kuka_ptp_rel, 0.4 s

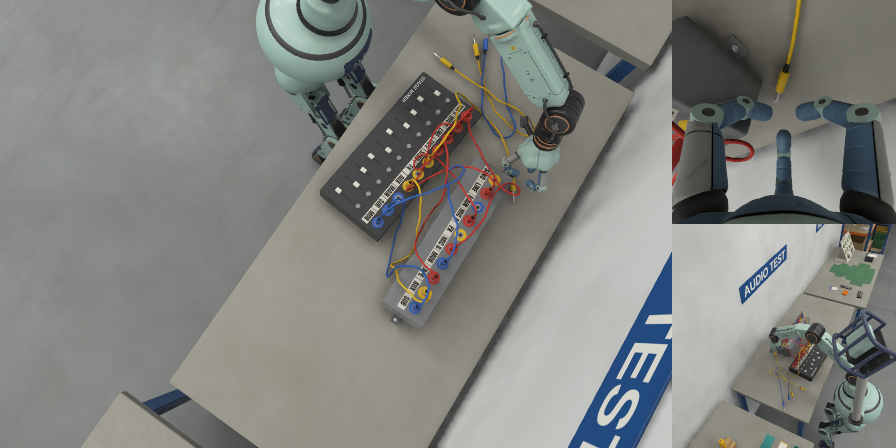R joints 6 42 74 -14 46 -15, 630 -115 927, 16 -21 -96, 94 32 9, 30, tips 0 -23 133, 20 11 133, -20 11 132. Torso joints 277. Base. Camera 433 -695 2143, -11 17 -98, 84 54 0

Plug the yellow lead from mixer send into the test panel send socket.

PTP_REL {A1 -0.46, A2 2.59, A3 -0.83, A4 -1.07, A5 -1.21, A6 0.93}
GRIP(30.7)
